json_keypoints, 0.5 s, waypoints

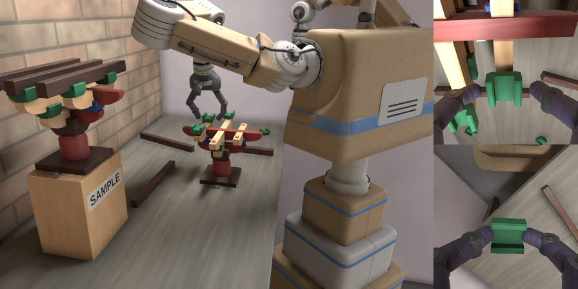R 285 -35 243, 0 0 -100, 1 100 0, 27, tips 0 -20 145, 0 23 146. L 302 315 180, 17 -19 -97, 72 70 -1, 48, tips 0 32 146, 0 -32 146. Base. Camera -562 829 487, 78 -50 -37, -53 -85 1
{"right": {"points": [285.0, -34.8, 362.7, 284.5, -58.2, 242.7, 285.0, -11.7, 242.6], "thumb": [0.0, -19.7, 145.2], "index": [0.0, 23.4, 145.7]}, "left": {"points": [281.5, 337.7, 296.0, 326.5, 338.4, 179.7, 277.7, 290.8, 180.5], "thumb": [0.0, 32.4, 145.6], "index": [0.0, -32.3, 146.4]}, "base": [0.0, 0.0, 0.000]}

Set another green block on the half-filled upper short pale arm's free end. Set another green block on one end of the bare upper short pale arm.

{"right": {"points": [284.9, -34.7, 362.7, 284.5, -50.7, 242.8, 284.9, -19.1, 242.7], "thumb": [0.0, 7.8, 132.4], "index": [0.0, -15.7, 125.1]}, "left": {"points": [281.3, 338.5, 304.4, 330.3, 343.0, 188.0, 273.5, 287.5, 189.0], "thumb": [0.0, 38.7, 145.5], "index": [0.0, -37.6, 146.3]}}
